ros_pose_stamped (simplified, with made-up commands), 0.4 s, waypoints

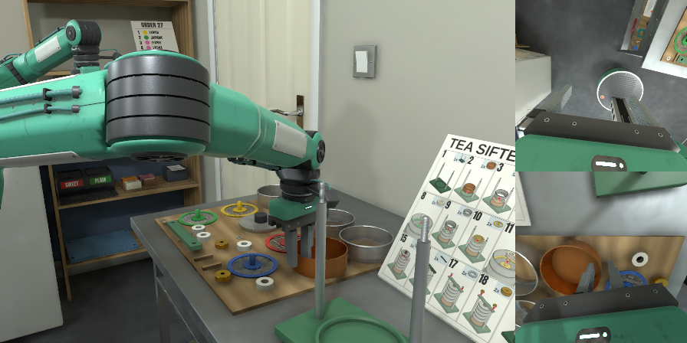R 608 -394 46, 1 0 -100, -99 -13 -1, 26. L 390 308 275, 0 0 -100, 0 -100 0, 110. Base. Camera 164 -1005 419, 49 83 -26, 86 -51 -2
right_pose: {position: {x: 0.6084, y: -0.3944, z: 0.0456}, orientation: {x: -0.752, y: 0.659, z: -0.002, w: 0.003}}
right_gripper: {position: 0.0258}
left_pose: {position: {x: 0.3895, y: 0.3082, z: 0.2747}, orientation: {x: -1.000, y: -0.001, z: 0.001, w: 0.001}}
left_gripper: {position: 0.1100}
base: {forward: 0.0000, left: 0.0000, turn_left: 0.000}

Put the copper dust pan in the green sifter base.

right_pose: {position: {x: 0.6083, y: -0.3939, z: 0.0405}, orientation: {x: -0.752, y: 0.659, z: -0.002, w: 0.003}}
right_gripper: {position: 0.0000}
left_pose: {position: {x: 0.3896, y: 0.3083, z: 0.2746}, orientation: {x: -1.000, y: -0.001, z: 0.000, w: 0.001}}
base: {forward: 0.0000, left: -0.0001, turn_left: 0.000}
